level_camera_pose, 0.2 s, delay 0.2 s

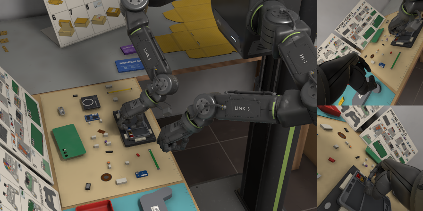R -101 1054 1239, -19 98 5, -95 -17 -27, 1, tips 15 28 91, 16 48 92, 6 37 58, -9 35 52, -18 34 47. L 37 959 1034, 0 100 0, 100 0 -9, 4, tips 14 -27 91, 15 -51 92, 5 -36 62, -8 -34 55, -18 -33 50. Base. Camera 1084, 0 61 79, 100 0 0
R475764560481598505405483473001t500500500i500500500m500500500r500500500l500500500 L509740509500600500600500491004t500500500i500500500m500500500r500500500l500500500 B500500500

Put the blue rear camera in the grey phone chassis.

R475765560481598506405483472000t501504499i500497498 Li500501500
